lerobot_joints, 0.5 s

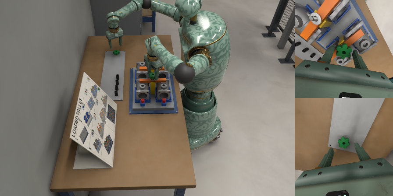R joints 117 30 -107 76 -108 100 -105, 613 -195 81, 0 -1 -100, 89 47 0, 66. L joints 151 58 -118 135 148 -101 136, 367 232 162, -1 -1 -100, -58 82 0, 57. Torso joints 213. Base. Camera 439 1333 1104, -3 -70 -72, -100 3 0
{"right_j1.pos": 116.9, "right_j2.pos": 29.8, "right_j3.pos": -106.6, "right_j4.pos": 76.3, "right_j5.pos": -108.2, "right_j6.pos": 100.3, "right_j7.pos": -104.5, "right_grip.pos": 60, "left_j1.pos": 151.5, "left_j2.pos": 58.3, "left_j3.pos": -118.1, "left_j4.pos": 135.4, "left_j5.pos": 147.6, "left_j6.pos": -100.5, "left_j7.pos": 135.9, "left_grip.pos": 52, "t1.pos": 213.0, "forward.pos": 0.0, "left.pos": 0.0, "turn_left.pos": 0.0}

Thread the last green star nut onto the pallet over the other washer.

{"right_j1.pos": 116.9, "right_j2.pos": 29.8, "right_j3.pos": -106.6, "right_j4.pos": 76.3, "right_j5.pos": -108.2, "right_j6.pos": 100.3, "right_j7.pos": -104.5, "right_grip.pos": 60, "left_j1.pos": 151.4, "left_j2.pos": 58.3, "left_j3.pos": -118.1, "left_j4.pos": 135.2, "left_j5.pos": 147.8, "left_j6.pos": -100.6, "left_j7.pos": 135.7, "left_grip.pos": 17, "t1.pos": 213.0, "forward.pos": 0.0, "left.pos": 0.0, "turn_left.pos": 0.0}
